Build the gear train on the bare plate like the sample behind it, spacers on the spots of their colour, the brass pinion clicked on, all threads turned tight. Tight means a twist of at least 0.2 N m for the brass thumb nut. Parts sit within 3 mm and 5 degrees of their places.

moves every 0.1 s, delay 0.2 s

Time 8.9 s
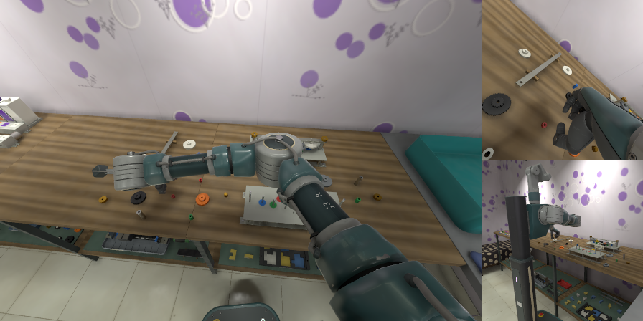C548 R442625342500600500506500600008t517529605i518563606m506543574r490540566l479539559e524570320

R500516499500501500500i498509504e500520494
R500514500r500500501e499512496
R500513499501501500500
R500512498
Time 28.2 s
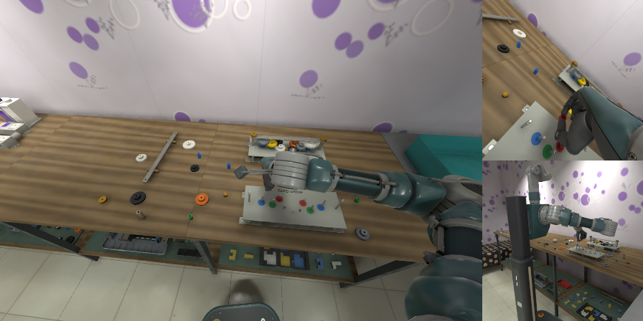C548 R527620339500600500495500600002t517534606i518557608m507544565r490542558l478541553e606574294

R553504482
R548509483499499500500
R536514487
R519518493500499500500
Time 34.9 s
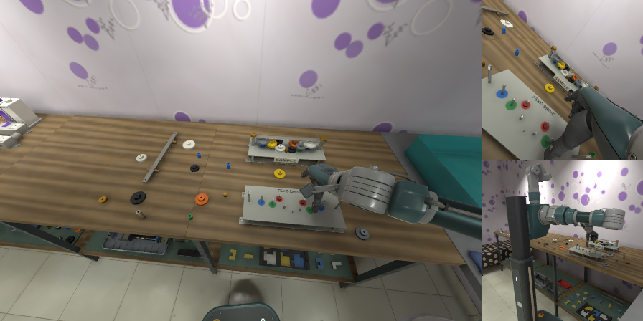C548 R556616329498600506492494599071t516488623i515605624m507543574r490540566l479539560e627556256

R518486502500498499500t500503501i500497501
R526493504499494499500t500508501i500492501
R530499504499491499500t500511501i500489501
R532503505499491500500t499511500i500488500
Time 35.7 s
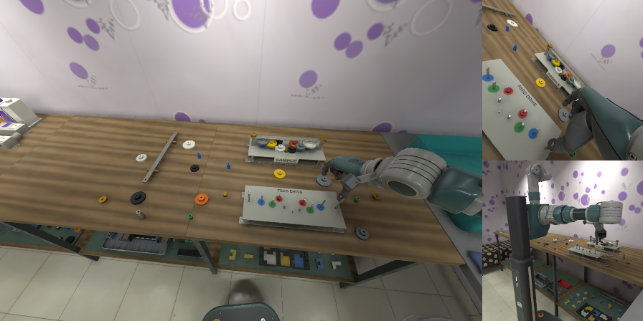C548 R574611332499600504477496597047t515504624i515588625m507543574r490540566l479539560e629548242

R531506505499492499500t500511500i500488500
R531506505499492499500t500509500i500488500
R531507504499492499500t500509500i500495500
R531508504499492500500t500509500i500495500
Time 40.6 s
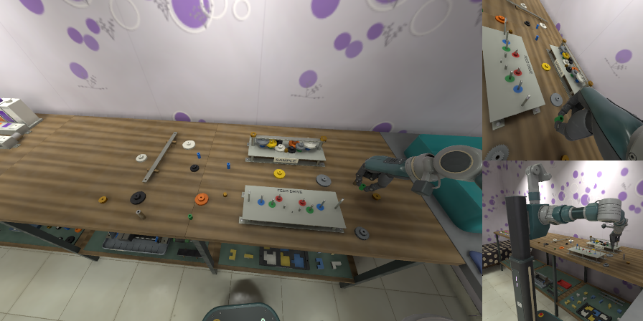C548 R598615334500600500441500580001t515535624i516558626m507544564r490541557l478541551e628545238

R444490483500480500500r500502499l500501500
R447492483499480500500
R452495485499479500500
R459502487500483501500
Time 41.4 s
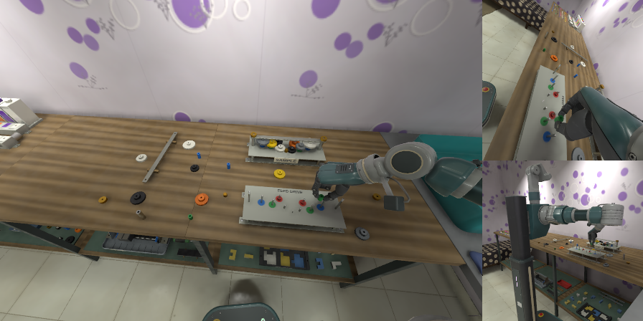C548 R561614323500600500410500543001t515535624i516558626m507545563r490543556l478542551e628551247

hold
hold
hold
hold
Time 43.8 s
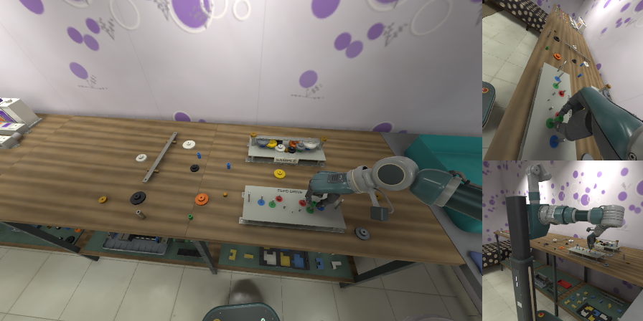C548 R560622323497600501410497543001t515535624i516558626m507545563r490543556l478542551e628553250

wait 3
R499504499
R499509499
R499513499
R499514499
R499513499
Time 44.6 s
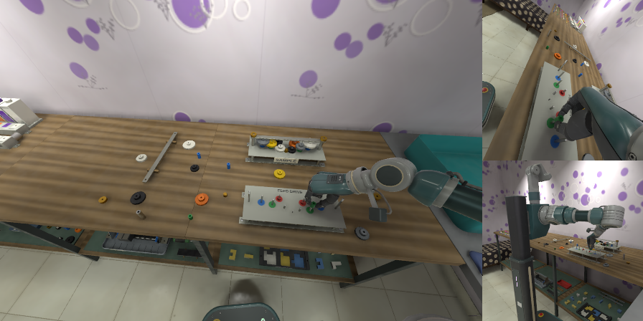C548 R560624323497600501410497543001t515535624i516558626m507545563r490543556l478542551e628553250

R499510499t501506498i501493498
R499506499t500502499i500498499
R499503499t500499500i500501500
Rt500499500
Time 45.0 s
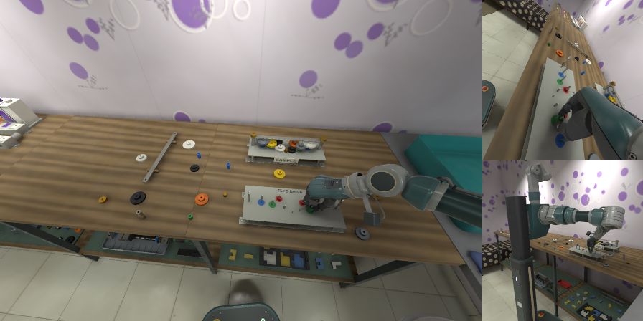C548 R560629323497600501410497543001t515535624i516558626m507545563r490543556l478542551e628554252

Rt500498500i500502500
Rt500498500i500502500
Rt500495500i499506500m500500502r500499501l500499501
Ri499505500r500499502l500500503
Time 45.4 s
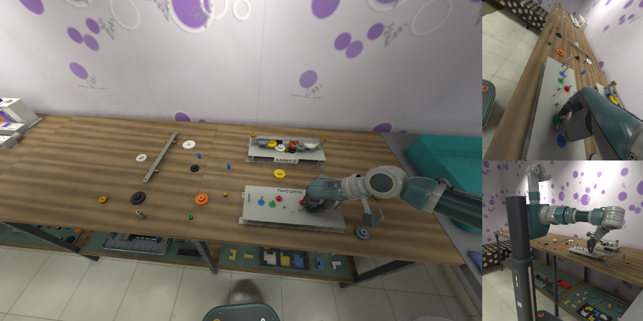C548 R560630323497600501410497543004t515533624i516560626m507545563r490543556l478542551e628554252

Ri499503500m500499507r500498506l500499504
Rm500499504r500499504l501498506
R499494499m500499507r500499507
R499486499m500500505r500499505l501499502
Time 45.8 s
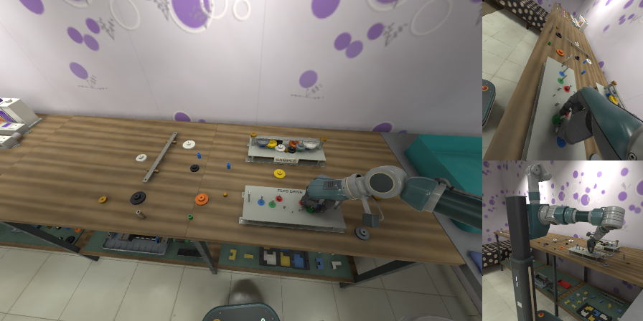C548 R560630323498600501410497543011t515529624i515566626m507544566r490542558l478542553e628554252

R496474501m500500505r500499503l500500502
R491464505r500500502
R480467513500503500500r500500501
R467484524499508500500
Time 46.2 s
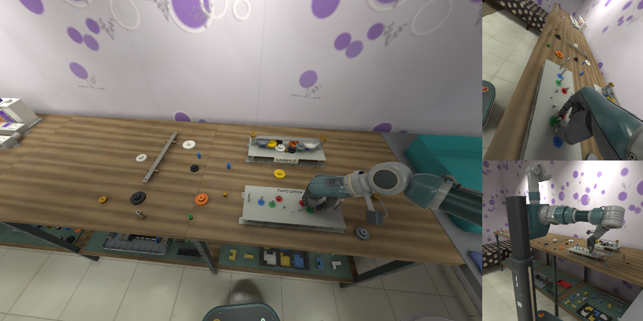C548 R560625323497600501410497543011t515529624i515566626m507543573r490540565l478540558e628553251

R456500533499512500500l501499501
R453509537500513500500
R453511536500513499500e479523552
R454511535500512499500e475520551
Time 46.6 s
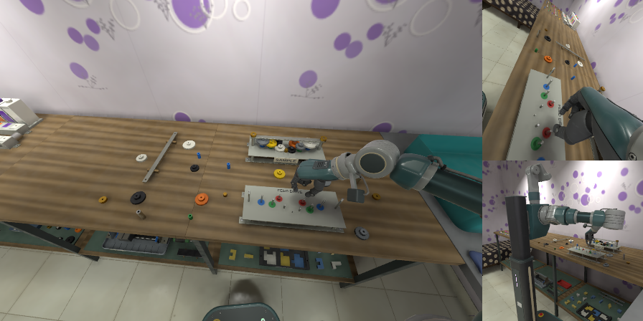C548 R549618332498600500414498551010t515529624i515565626m507543574r490540566l478539559e626559262

R453511535501512499500e470520550
R453512535501512500500e467519547
R453512535500512500500e463520544
R454511535500512500500
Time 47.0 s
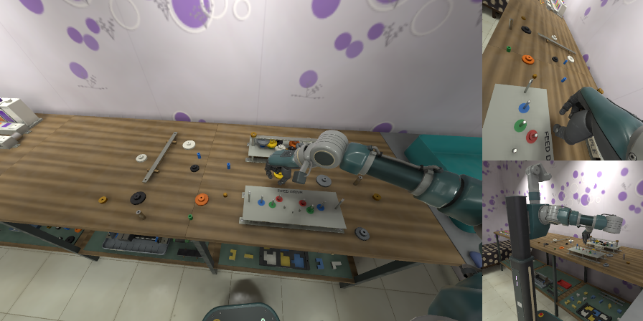C548 R528623348499600500425499566010t515529624i515565626m507543574r490540566l479539560e612570288

R454512534500512499500
R454512535501512499500
R455512534501511499500
R457511533500511500500
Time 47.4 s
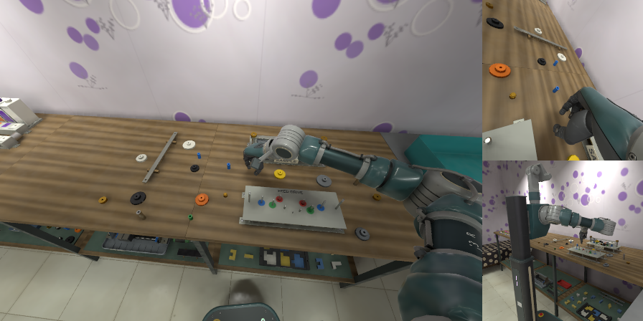C548 R512627361499600499435500576010t515529624i515565626m507543574r490540566l479539560e599575300

R464509527500509500500
R474507520500507500500
R485505511501504499500
hold
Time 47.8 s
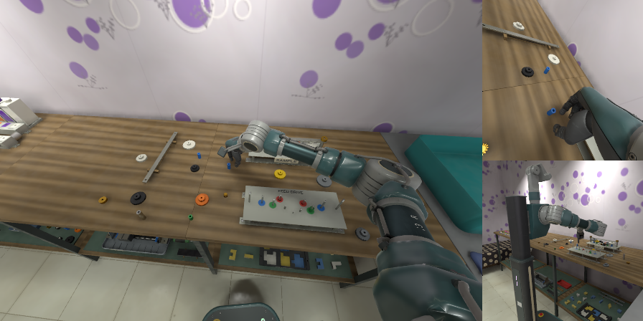C548 R495631374499600499447500585010t515529624i515565626m507543574r490540566l479539560e580581311

hold
hold
R499500499
hold
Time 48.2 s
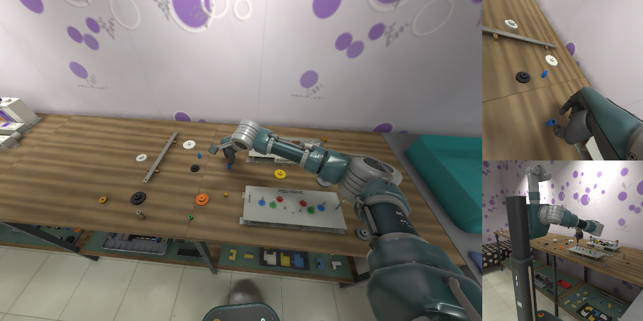C548 R492633377500600500450500587010t515529624i515565626m507543574r490540566l479539560e575581313

hold
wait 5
R499506497e500500500
R498512495
R498515496
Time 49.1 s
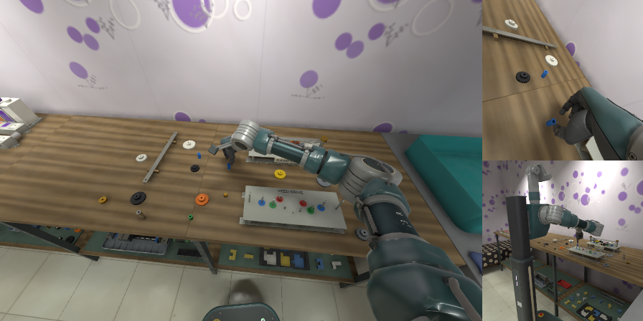C548 R491633377500600500450500587010t515529624i515565626m507543574r490540566l479539560e575582313

R498514498t500503500i500496500
R499509499t500505500i501494500
Ri501494500
R499500499t500505500i501494500
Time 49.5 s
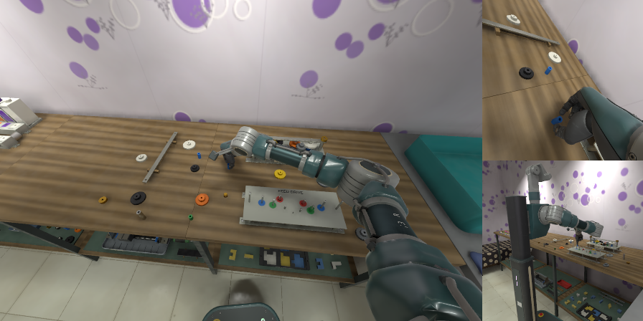C548 R491639376500600500450500587008t515530624i515564626m507543574r490540566l479539560e575583313

R499500499t499504500i500494500
Rt500501499i500497499
Rt501506498i501494497m500500499r500500499l500500499
Rt501509497i501491496m500500497r500500497l501500497
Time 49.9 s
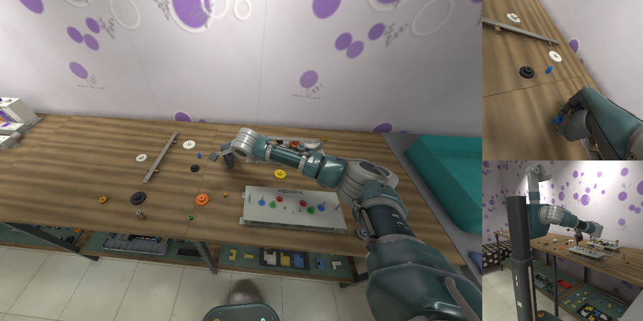C548 R491639376500600500450500587002t515533625i516559627m507543574r490540566l479539560e575584312

Ri501492497
Rt501509497m500500497r500500497
Rm500500497r500500497l501500497
Rm500500497
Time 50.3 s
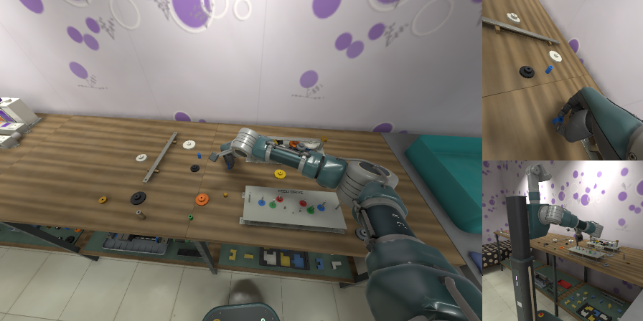C548 R491639376500600500450500587001t515534624i516557625m507543571r490540563l479539557e575584312

R500494498m500500497r500500497
R501486498m500500497r500500497l500500498
R509478493
R523474484t502508498m500500497r500501497l500501498
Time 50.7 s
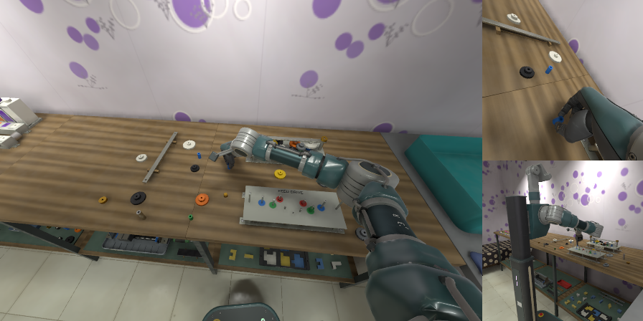C548 R491638376500600500450500587001t515534624i516557625m507544568r490540560l480539554e575584312

R537475475
R545480469e548485477
R547485467m500501498r499501499l500501499
R547486467
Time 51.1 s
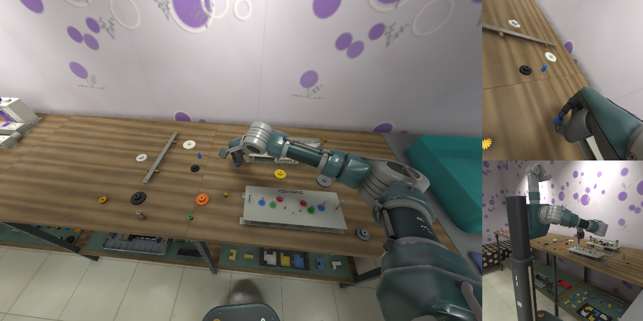C548 R502629369500600501450500587001t515534624i516557625m507544565r491541557l479540552e585580309

R548487467
R548487467r500502499l500501499
R548487468
R547487468
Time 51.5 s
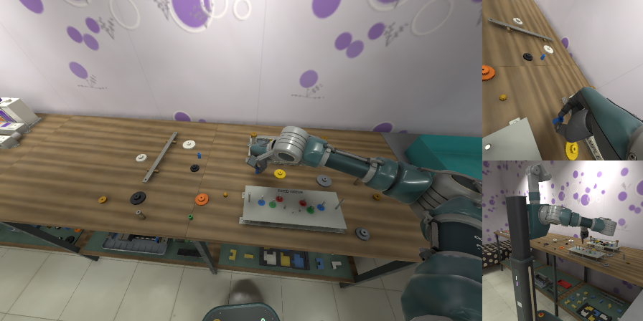C548 R521623356500600501450499587002t515534624i516557625m507545563r490541557l479541551e604574296

R548487467
R548487467
R548486468
R547487468
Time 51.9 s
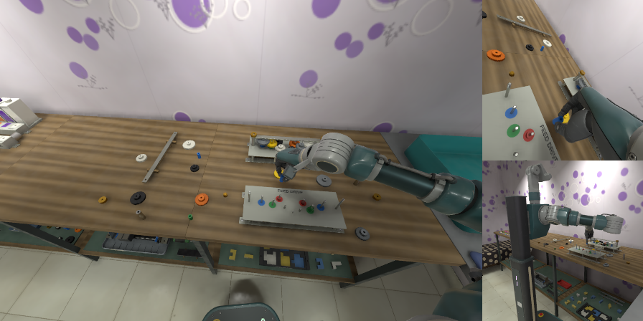C548 R541618344500600500450500587002t515534624i516557625m507545563r490543556l478542551e619566277

R546489468
R545492469
R537498475
R524506483
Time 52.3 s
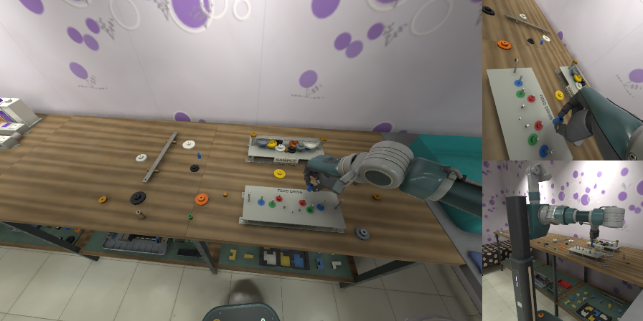C548 R560613331500600500450500587002t515534624i516557625m507545563r490543556l478542551e627554254

R511509491
R504506497
hold
hold
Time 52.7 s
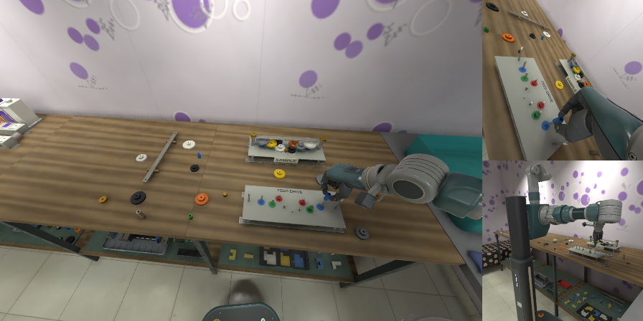C548 R569615325500600500450500587002t515534624i516557625m507545563r490543556l478542551e628547240

hold
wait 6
R498503499
R497506499501500500500
R498508499
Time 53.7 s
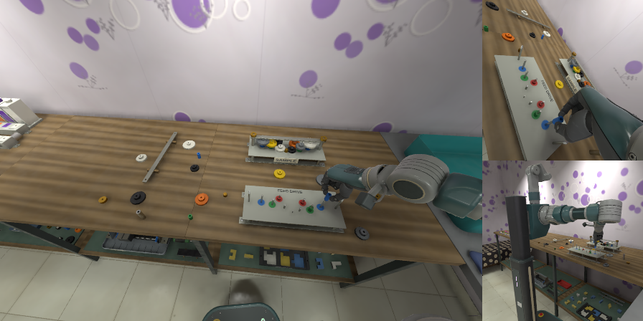C548 R569615326500600500450500587002t515534624i516557625m507545563r490543556l478542551e628547240

R498506499
R499504499
hold
hold
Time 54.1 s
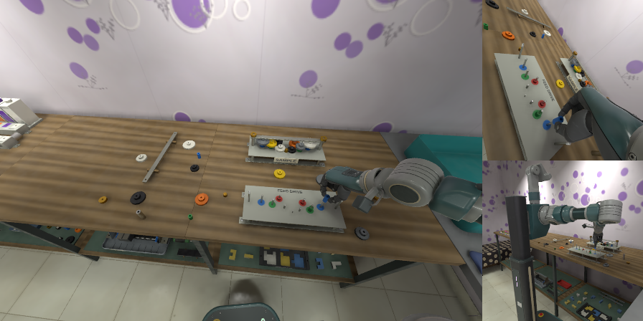C548 R569617326500600501450499587002t515534624i516557625m507545563r490543556l478542551e628547241

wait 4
R499505499t503509498i501493498
R499512499
R499517499
R499517499
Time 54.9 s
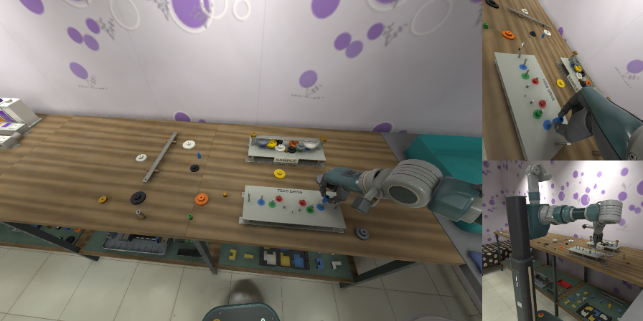C548 R569618326500600501450499587002t515534624i516557625m507545563r490543556l478542551e628547241

R498516499
R498513499t501506498i501494498
R499508499t500502499i500498499
R499504499t500499500i500501500
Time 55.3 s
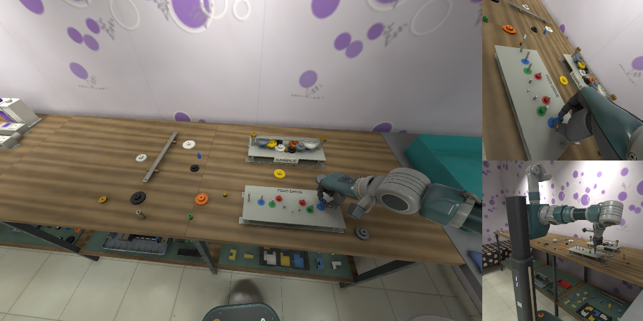C548 R569626325500600500450499587002t516534624i516558625m507545563r490543556l478542551e628549244

Rt500499500i500502500
Rt501498500i500502500
Rt501498500i500502500
Rt500496500i499505500m500500502r500499501l500499501
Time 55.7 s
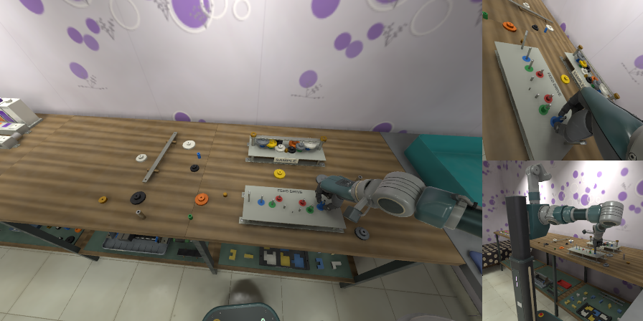C548 R569628325500600500450499587005t516532624i516560625m507545563r490543556l478542551e628549244

Rm500499505r500497503
Rt499498500m500499504r500498506l500499504
Rt499499500m499499507l500499504
R499495499r500500503l501499506
R499486499m499500505r500500502
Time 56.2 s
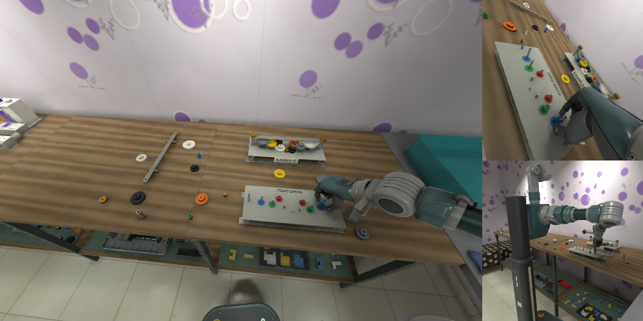C548 R569628325500600500450499587010t516529624i515565625m507544567r490540559l478540552e628549244

R499473499m500500502r500500502l501499504
R499460499m500500502r500500502l500500502e501496485
R509461505r500500502e500498486
R526475517m500501502r500500502e500499493
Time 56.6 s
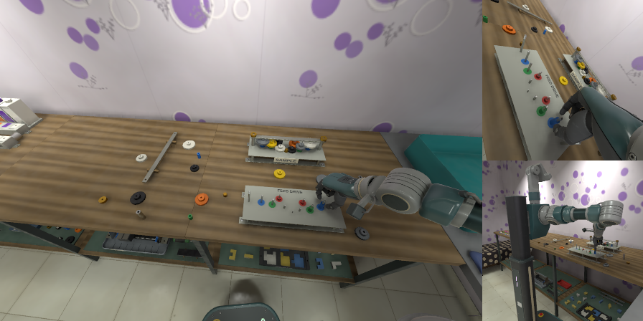C548 R569621325500600501450499587010t516529624i515565625m506543572r490540563l479539559e628547241

R540494527r500500502
R545506531
R545511531
R545512530
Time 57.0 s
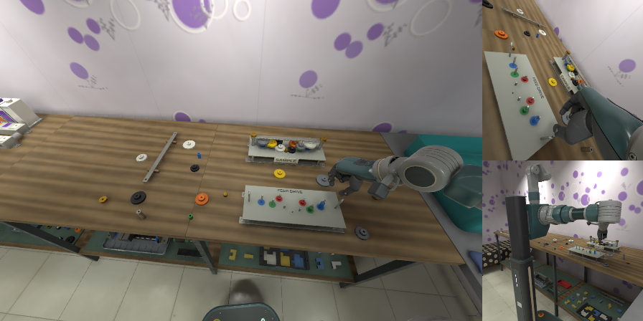C548 R578612332500600500451499587011t515529624i515565625m506544574r490540565l478539559e629547240

R545513530
R545513530
R544515529
R540517526
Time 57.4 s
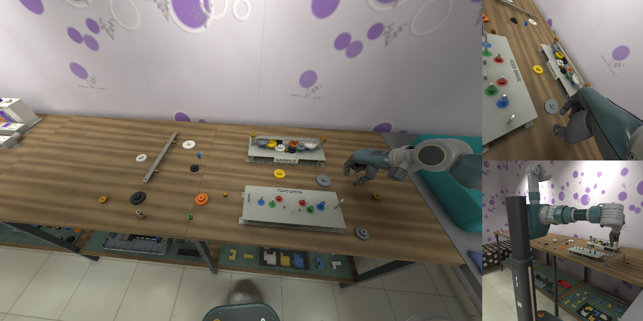C548 R597617344499600500451500587011t515529624i515565625m506544574r490540566l478539559e628550246

R531518520
R519517512
R509512505
R502506501
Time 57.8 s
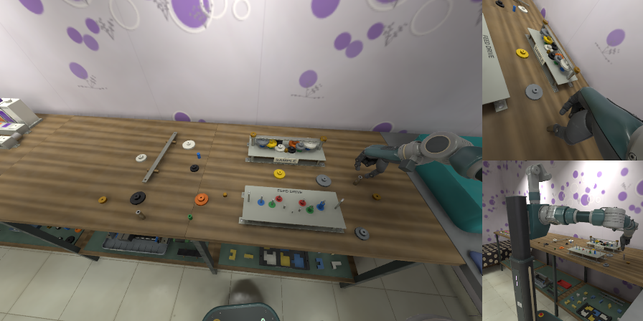C548 R613624355500600500450500587011t515529624i515565625m506544574r490540566l478539559e627556256

R500500499500500500500
R498499499
hold
hold
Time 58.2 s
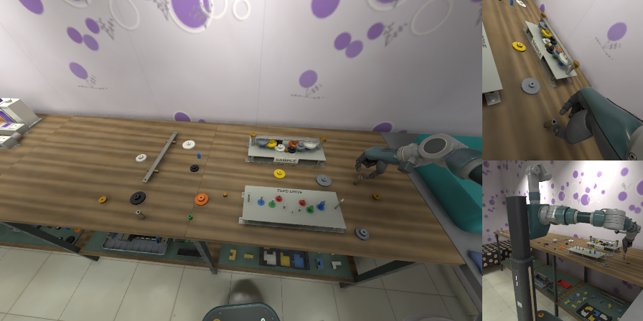C548 R616628356500600500450500587011t515529624i515565625m506544574r490540566l478539559e626557258

R499499499
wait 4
R499503497
R499508496
R499513496
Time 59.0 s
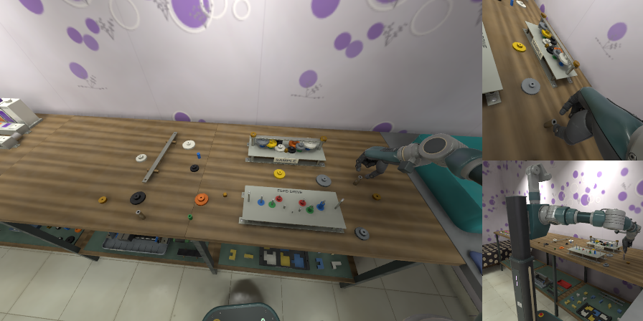C548 R616628356500600500450500587011t515529624i515565625m506544574r490540566l478539559e626557258

R499514498
R499512499
R499509499t499503500i500497500
R499505499t500505500i501495500
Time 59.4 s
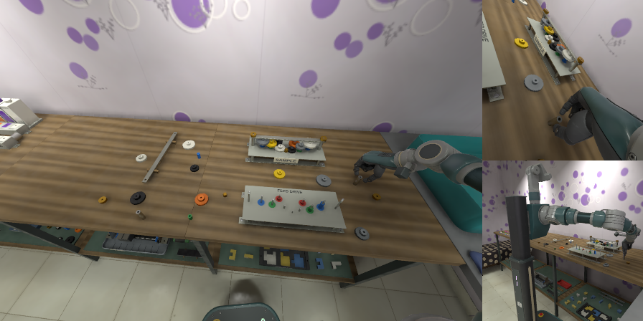C548 R616633355500600500450500587011t515529624i515565625m506544574r490540566l478539559e626558258

R499502499i501495500
Rt500504500i501495500
Rt500504500i500495500
Rt500504500i500499500
